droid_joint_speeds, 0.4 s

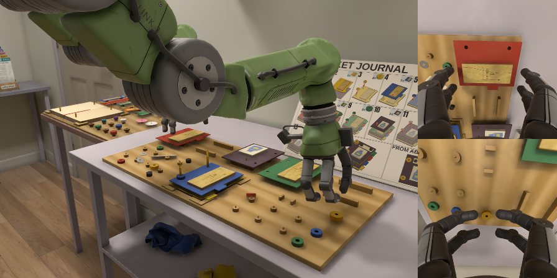R joints 2 -13 44 63 131 112 134, 478 -264 854, 3 -21 -98, 99 13 0, 27, tips 18 -22 131, 18 22 131, -18 21 130, -18 -21 130. L joints 9 25 9 60 39 -116 -149, 580 273 870, 0 0 -100, 100 1 0, 120, tips 18 68 147, 18 -68 147, -18 -68 147, -18 68 147. Torso joints 819. Base. Camera -100 -529 1183, 66 68 -33, 71 -70 -2

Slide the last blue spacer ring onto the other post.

[0.03, -0.01, 0.01, 0.01, 0.00, 0.01, -0.04, 0.78, 0.000, 0.000, 0.000, 0.000, 0.000, 0.000, 0.000, 0.000, 0.000, 0.000, 0.000, 0.000, 0.00, 0.00, 0.00, 0.00, 0.00, 0.00, 0.00, 0.05, 0.000, 0.000, 0.000, 0.000, 0.000, 0.000, 0.000, 0.000, 0.000, 0.000, 0.000, 0.000, 0.000, 0.000, 0.000, 0.000]
